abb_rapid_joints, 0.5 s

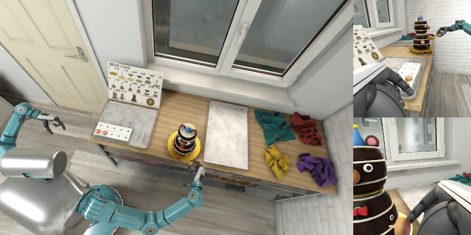R joints 23 57 35 74 93 -66 3, 544 -587 139, 49 61 -62, 86 -44 25, 16, tips 15 22 124, 15 63 125, 7 44 67. L joints 12 57 26 117 120 -91 -3, 363 292 140, -37 -55 -75, -72 68 -14, 44, tips 15 -6 124, 15 -87 126, 6 -44 75. Torso joints 178. Base. Camera 195 -552 1263, 47 15 -87, 42 -91 7
T_ROB_R: MoveAbsJ [22.7,56.8,34.7,73.9,92.8,-65.7,2.7], vmax, fine, tool0;
T_ROB_R: g_MoveTo 16.2;
T_ROB_R: Set_thumb [15.5,22.5,124.3];
T_ROB_R: Set_index [15.2,63.2,125.3];
T_ROB_R: Set_middle [6.9,44.1,67.5];
T_ROB_L: MoveAbsJ [12.2,56.8,26.4,117.5,119.8,-91.4,-2.8], vmax, fine, tool0;
T_ROB_L: g_MoveTo 44.0;
T_ROB_L: Set_thumb [15.3,-6.5,124.3];
T_ROB_L: Set_index [15.4,-86.9,125.5];
T_ROB_L: Set_middle [6.1,-44.0,74.5];
Set_torso [177.6];
Set_base [0.0,0.0,0.0];

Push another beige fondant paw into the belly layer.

T_ROB_R: MoveAbsJ [40.8,54.8,18.1,59.3,90.7,-61.4,-4.6], vmax, fine, tool0;
T_ROB_R: g_MoveTo 1.0;
T_ROB_R: Set_thumb [15.6,27.4,123.4];
T_ROB_R: Set_index [15.3,58.8,124.2];
T_ROB_R: Set_middle [6.8,44.2,67.7];
T_ROB_L: g_MoveTo 44.1;
T_ROB_L: Set_thumb [14.6,-5.8,125.0];
T_ROB_L: Set_index [15.0,-87.0,124.7];
T_ROB_L: Set_middle [6.1,-44.1,74.5];
Set_base [0.1,0.0,0.0];
